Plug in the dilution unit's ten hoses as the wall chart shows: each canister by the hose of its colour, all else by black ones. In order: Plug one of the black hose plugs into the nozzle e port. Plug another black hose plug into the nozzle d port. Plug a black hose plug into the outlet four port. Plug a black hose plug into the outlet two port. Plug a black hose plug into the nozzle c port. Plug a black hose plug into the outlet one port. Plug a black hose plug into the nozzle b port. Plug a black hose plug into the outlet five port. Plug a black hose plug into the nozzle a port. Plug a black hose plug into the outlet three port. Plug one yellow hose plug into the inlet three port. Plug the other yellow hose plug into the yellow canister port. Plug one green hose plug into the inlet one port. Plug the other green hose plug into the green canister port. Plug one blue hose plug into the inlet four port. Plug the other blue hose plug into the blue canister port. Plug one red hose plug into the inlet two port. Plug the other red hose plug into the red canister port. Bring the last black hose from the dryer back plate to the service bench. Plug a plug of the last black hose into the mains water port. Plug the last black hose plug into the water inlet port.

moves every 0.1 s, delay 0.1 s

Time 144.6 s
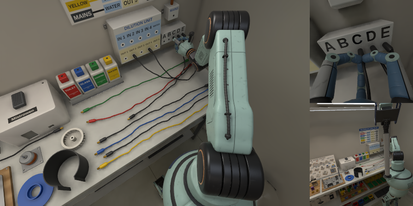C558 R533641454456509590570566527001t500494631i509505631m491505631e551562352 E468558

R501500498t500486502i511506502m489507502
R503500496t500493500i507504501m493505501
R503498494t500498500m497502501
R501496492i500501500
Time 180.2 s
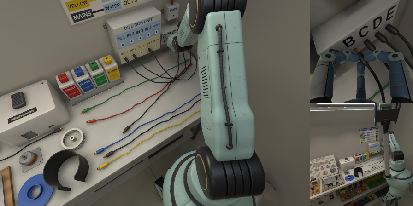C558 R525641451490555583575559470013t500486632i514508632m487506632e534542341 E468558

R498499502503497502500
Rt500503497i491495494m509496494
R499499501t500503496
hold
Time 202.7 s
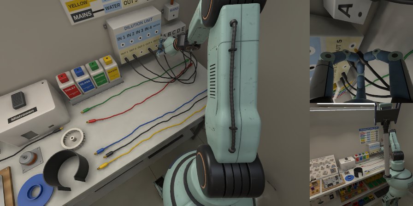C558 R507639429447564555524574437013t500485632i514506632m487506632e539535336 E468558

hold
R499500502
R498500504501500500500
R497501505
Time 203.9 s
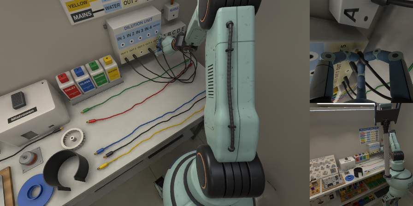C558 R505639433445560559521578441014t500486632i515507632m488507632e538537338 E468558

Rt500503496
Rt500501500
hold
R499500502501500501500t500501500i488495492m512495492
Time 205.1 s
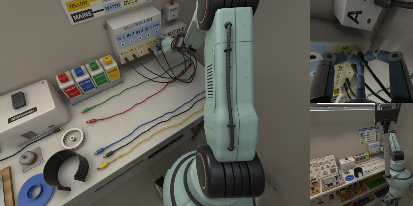C558 R504639434444555563518581445010t500490627i514507632m487505632e538538339 E468558

hold
Rt500501500i492496495m509497495
Rt500499500i499500500m500499500
Rt500497500i502501500m498501500
Rt500496500i503502500m497502500
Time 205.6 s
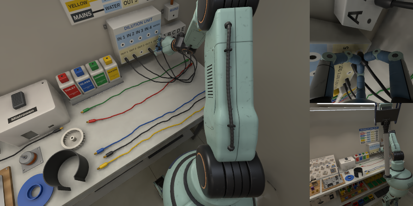C558 R504639434444555563518581445011t500491627i514507632m487506632e538538339 E468558

hold
Rm498501500
Rt500498501
Rt500498501
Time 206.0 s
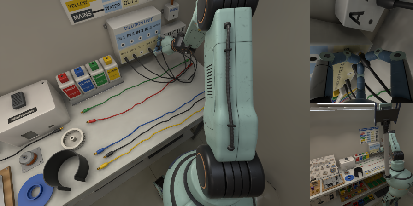C558 R504639435444554563518582445017t500487627i517509632m484507632e538539339 E468558

R501501499504500501500i499500500
R502502496511502503500
R504502493516503504500t500498502m499501500
R505502492518503504500t500497503m499502500
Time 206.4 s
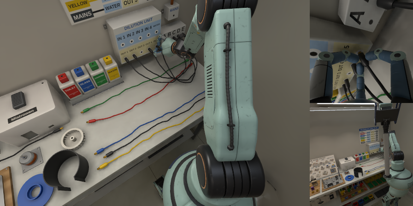C558 R504639434444545569514588454018t500486628i517509632m483507632e538539339 E468558

R505503492518503504500t500496503i500501500m500504500
R504503492518503504500t500497503m500504501
R504503493519503503500t500498502m500504501
R504503493519504503500m499503501
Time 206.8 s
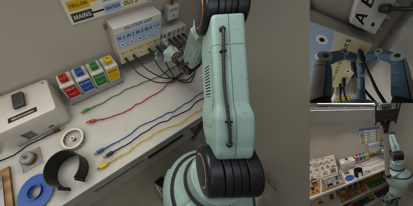C558 R506639431445522581507597478021t500482631i516509632m484509632e538545343 E468558

R503503494514503503500t500499501
R501502497507501502500
hold
hold
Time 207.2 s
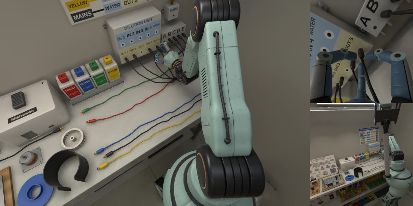C558 R508639429448507585504600494023t500481633i516510632m483511633e538553348 E468558

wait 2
Rt500505500i496498501m504497500
hold
Rt500505500i496498500m504497500
Rt500504500i495497500m504497500
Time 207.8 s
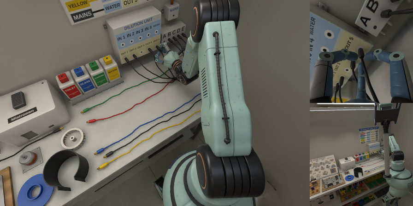C558 R507639429447507585504600494017t500484633i514508633m485509633e538553348 E468558

Rt500504500i495497500m504497500
Rt500504500m505497500
Rt500505500i495497500m505497500
Rt500505500i495497499m505497499
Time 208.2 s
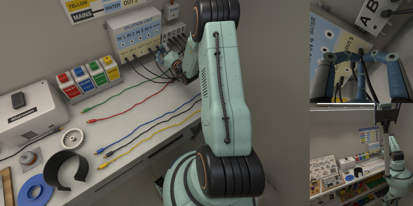C558 R507639429447507585504600494007t500489633i509506633m489507633e538553348 E468558

Rt500505500i495497499m505497499
Rt500505500i498500499m502499499
R499499502t500506499
R497500505t500502498i496498497m504498497
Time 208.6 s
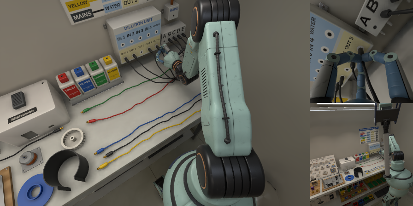C558 R508639429447507585504600494002t500494634i509505634m490506634e538553348 E468558

R496500507t500504496i491495494m509494494
R495500508t500507495i487492491m513492491
R494500509t500508494i486492490m514491490
R493500510
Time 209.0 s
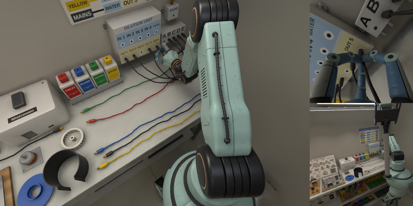C558 R507639430447507585504600494001t500495632i508505633m491506633e537553348 E468558

R492500512m513492491
R491500513
R490501513
R491500513t500508496i487492492
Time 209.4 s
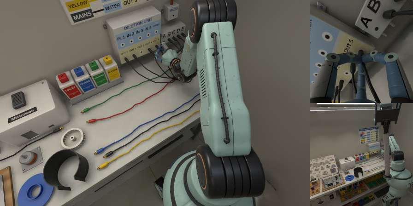C558 R505639433448507585504600494001t500495630i508505631m491506631e536554349 E468558

R490500514
hold
Rm512492494
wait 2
R496500506t500505498i489493494m511493495
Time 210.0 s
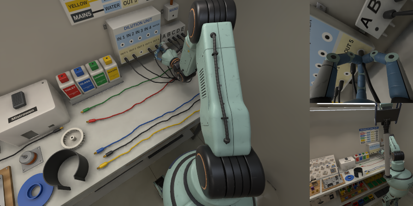C558 R505639433448507585504600494001t500495629i508505630m491506630e536554349 E468558

R500500500t500497501i498498499m503498499
R501501499t500487502i507503501m494503501
R501500499t500484502i510506501m491505501
R502499498t500485502i511507502m490506502
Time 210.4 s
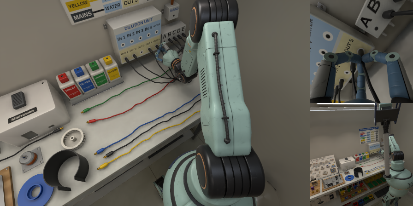C558 R507639431448507585504600494008t500488631i510506631m489506631e537553348 E468558

R503500496t500493501m491505502
R503498495i503502500m493504501
R504495494t500501500
R508488488t500501500
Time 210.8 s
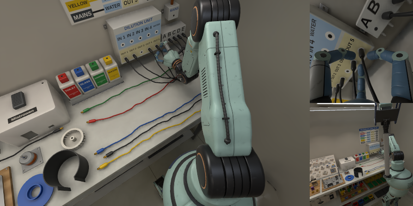C558 R508638429448507585504600495030t500478633i519511633m479512633e538553348 E468558

R513481481499500500500m499500500
R521481474492500499500m500499500
R530486469485502498500m501499500
R535496467479504496500m503498500
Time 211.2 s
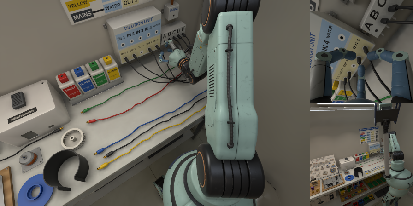C558 R515631420449514585505599486030t500479633i519511632m478513633e542543342 E468558

R537505468474505495500
R538510468473507493500m503499500
R540513467473509492500
R540515467474510490500
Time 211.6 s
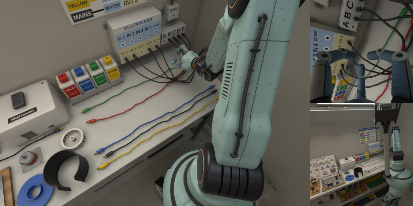C558 R532635405459548578509587451028t500479633i519511632m481511633e548526327 E468558

R539515466475510488500
R539515466476511487500
R539515467477513485500
R539515467479513483500
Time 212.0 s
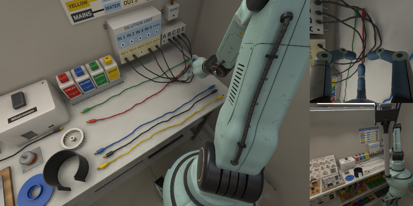C558 R550642390481578560511562422027t500479633i519511632m481511633e548517315 E468558

R538515469480513482500
R538518471481512480500
R534521476483510479500
R527526482485508481500
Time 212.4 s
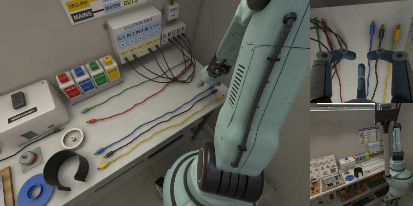C558 R568650376513592536509536407027t500479633i519511632m481511633e547515313 E468558

R519527490488506484500
R513524499494503489500
R508519503498501494500
R504510503
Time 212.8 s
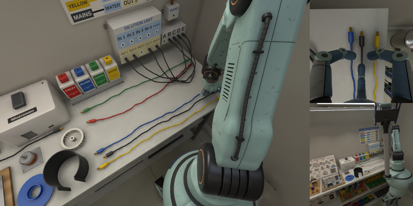C558 R576660372533592522508521402027t500479633i519511632m481511633e546523323 E468558

R501503501
hold
hold
R507502511
